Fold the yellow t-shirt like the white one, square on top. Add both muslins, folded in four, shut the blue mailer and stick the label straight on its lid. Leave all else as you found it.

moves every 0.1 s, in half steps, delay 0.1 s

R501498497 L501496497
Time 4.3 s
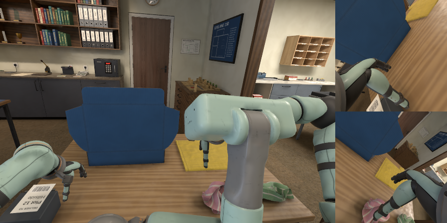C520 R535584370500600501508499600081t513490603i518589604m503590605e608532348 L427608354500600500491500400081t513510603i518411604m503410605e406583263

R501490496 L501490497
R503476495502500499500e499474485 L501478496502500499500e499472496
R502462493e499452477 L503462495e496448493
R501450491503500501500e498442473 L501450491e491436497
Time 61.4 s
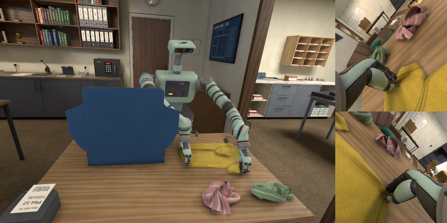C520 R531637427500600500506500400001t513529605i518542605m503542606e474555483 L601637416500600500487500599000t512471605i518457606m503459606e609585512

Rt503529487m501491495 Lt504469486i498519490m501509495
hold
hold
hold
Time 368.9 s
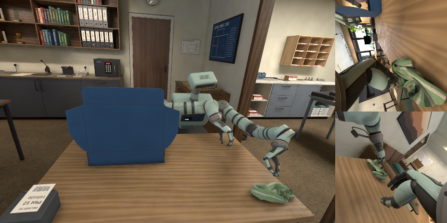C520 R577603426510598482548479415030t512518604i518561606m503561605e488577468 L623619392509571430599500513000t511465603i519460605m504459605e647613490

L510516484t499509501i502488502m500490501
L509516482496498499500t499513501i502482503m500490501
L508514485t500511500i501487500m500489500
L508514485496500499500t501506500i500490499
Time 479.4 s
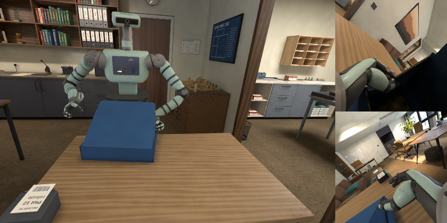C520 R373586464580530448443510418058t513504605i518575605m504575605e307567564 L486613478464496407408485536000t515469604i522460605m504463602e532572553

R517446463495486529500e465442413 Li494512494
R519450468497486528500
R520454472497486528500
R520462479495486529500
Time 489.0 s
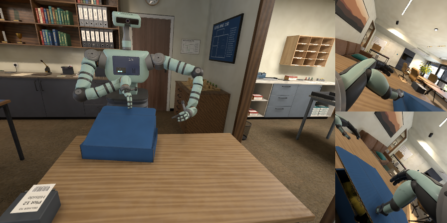C520 R442585493511595470531468411069t513499604i518580605m504580605e363571501 L516593475413517454458525587050t512492604i518430605m504430605e555533553

R497516511e501500497 L494480470487518473500e495488472
R499516509498500501500t500498500e501502502 L496480468487520473500
R499514509e501502504 L496478468487520473500
R497514511e501502502 L494480470486520471500
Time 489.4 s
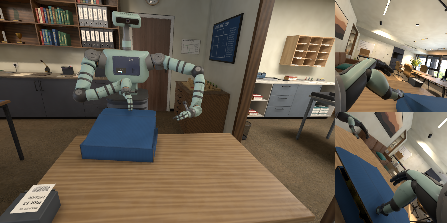C520 R443588495511594468531466411069t512499604i518580605m504580605e363571501 L516590468412531464478540589050t512492604i518430605m504430605e554530547

R497516511497500499500t501498500 L484486472486520471500
R497516509 L466492473487520473500
R498516507t501498500 L456496475487520473500
R497514505499500498500 L452498476487520473500
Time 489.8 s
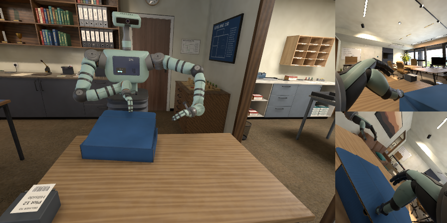C520 R443592497511594467531465412070t512498605i518580605m504580605e362572502 L511588462416547474502552586050t512492604i518430605m504430605e552528541

R497514505497500499500 L452500476486518471500
R498516507 L450500476486518471500
R498516507 L450500476487520473500
R498514507497500499500 L451500474487520473500
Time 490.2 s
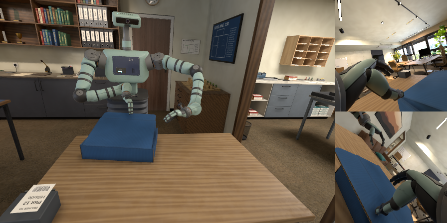C520 R443596498512593466531464412071t513497605i518580605m504580605e362572502 L501590456424562480526557578050t512492604i518430605m504430605e549528534

R497514505e501496497 L449500475486520471500
R497516505e501496497 L450500476486520471500
R497516505497500499500e502500499 L452500476487520473500
R498516507e503502501 L450500476487520473500
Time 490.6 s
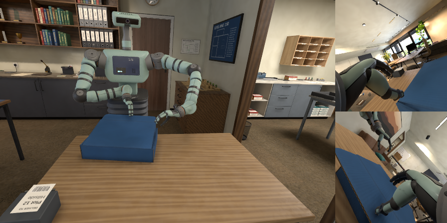C520 R443600498512593465531463412071t513497605i518580605m504580605e362572502 L491591450436575484549557566050t512492604i518430605m504430605e544526526

R498514507e503500501 L450500476486520471500
R498514507t500500499e503500501 L450498476486520471500
R496516508497500499500e503500501 L451500478487520473500
R496514506 L451500478487518473500
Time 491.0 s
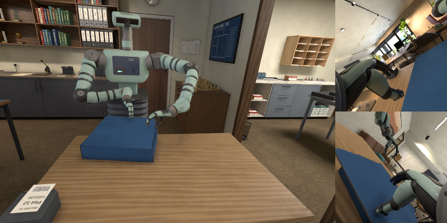C520 R443604499512592464531462413070t513498604i518580605m504580605e362572503 L481592444450585484570550551050t512492604i518430605m504430605e538523517

R497512505 L445506480486518471500
R499512503t500499500 L436518485486520471500
R499512503497500499500 L432526491486520471500
R497510503t500499501 L428528492486520471500
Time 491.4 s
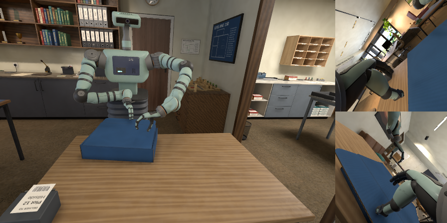C520 R442607500513592463530461413070t513498604i518580605m504580605e362573503 L469596440467592481586538535050t512492604i518430605m504430605e528521508

R497508503 L428526492485520473500
R499508503 L429528494485520473500
R499510504 L430528494486518471500
R499510504 L430526492486518471500
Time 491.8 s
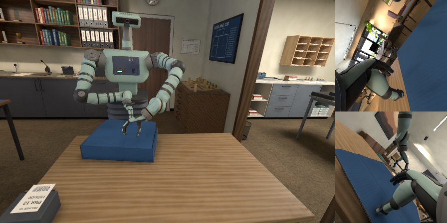C520 R442610500513592462530460414070t513498605i518580605m504580605e362573504 L454603438483595475596522517050t512492604i518430605m504430605e515521500

R499510503 L428528492486520471500
R499510503497500499500 L429530494486520471500
R499506503t500499499 L446520495489514478500
L474506498
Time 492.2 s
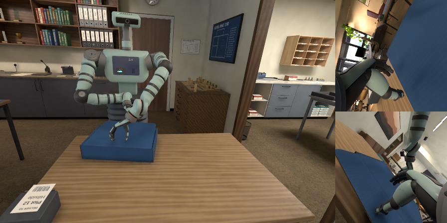C520 R442612500514591461530459414070t513498605i518580605m504580605e363574504 L439610435499594467600502501050t512492604i518430605m504430605e496520494

L495500504499502498500
hold
R501498502t499499500
L501502502
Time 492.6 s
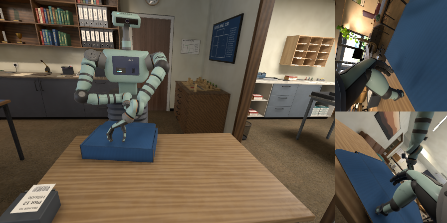C520 R442612500514591461530459414070t513498604i518580605m504580605e363574504 L438611435500594466600499500050t512492604i518430605m504430605e491521493

L502510499503502497500
L501516497504504494500
L501518497504504494500
L502512499
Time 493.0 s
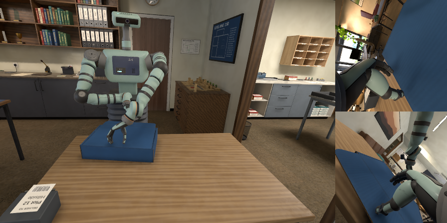C520 R442612500514591461530459414069t513498604i518580605m504580605e363574504 L438614435502595468600497498050t512492604i518430605m504430605e489523493

Rt499498500
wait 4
Rt499498499
L501498504
hold
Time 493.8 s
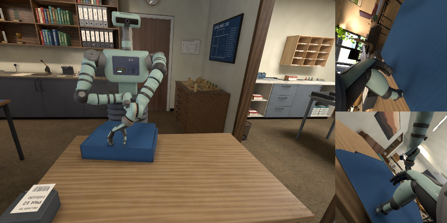C520 R442612500514591462530459414070t513498605i518580605m504580605e363574504 L438615434503595469600496497050t512492604i518430605m504430605e488525493

hold
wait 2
L499502503
L501506502
L501508504i500499500
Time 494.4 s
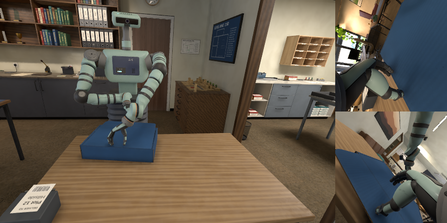C520 R442612500514591461530459414070t513498604i518580605m504580605e363574504 L439615434503595469600496497050t512492604i518430605m504430605e488525493

L501508502
hold
Rt500499500 L500506500i502499500
Li502498500
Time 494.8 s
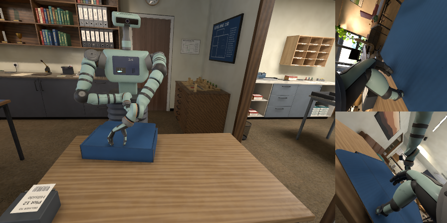C520 R442612501514591461530459414070t512498604i518580605m504580605e363574504 L439616435502595469600497497050t512492604i517430605m504430605e488526493

hold
Li502498501
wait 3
Rt501500501
hold
hold
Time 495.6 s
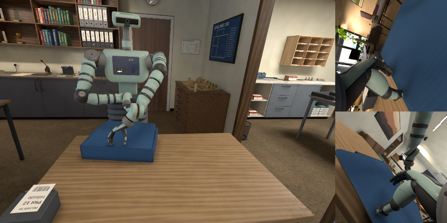C520 R442612501514591461530459414070t512498605i518580605m504580605e363574504 L439616435502595469600498497050t512492604i517430605m504430605e488526494

hold
Li502497500
hold
Rt501500499
Li502497501
R500504500e505496496 L499510503500500500500
R499510498e507496496 L501516502501502508500
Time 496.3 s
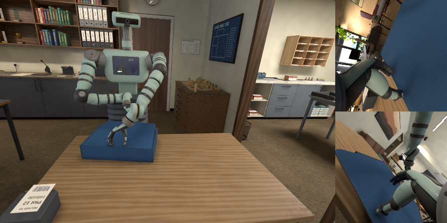C520 R442612501514591461530459414070t513498604i518580605m504580605e363574504 L439616434501595469600498497050t512492604i518430605m504430605e488526494

R499510498 L503520503501502510500
Li503495500
L503518501
R501502496 L504516499499500498500
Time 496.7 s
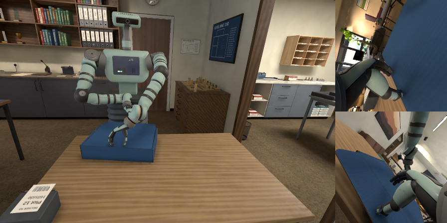C520 R442614501514591461530459414070t512498604i518580605m504580605e363573503 L439616435496595469600504497049t512491604i517430606m504430605e490529494

R500502494500498500500 L507516496499498498500
R501502491500494500500 L511516494502496499500t501502501
R501502489500494500500 L516516491502494499500t501503501
R500502487500494500500 L520516489499494498500t501505501i501500500
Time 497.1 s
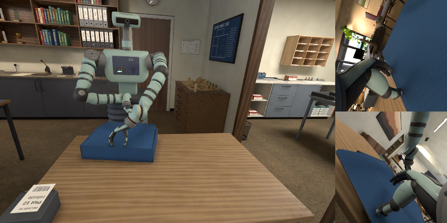C520 R442614500515591462533459415071t514497604i518580605m504580605e363572502 L440616434497595469600503500047t512487604i519426605m504430605e491529494

R501502485498494501500 L521516487499494498500t501508500i500503500
R501502483498494501500t498502501 L523516486500494500500t501511500i499506500
R501502485498494501500t498503501 L523516486500494500500t501513500i499508500
R503502484500494500500t497504501 L523516488500494500500t502514501i498509501
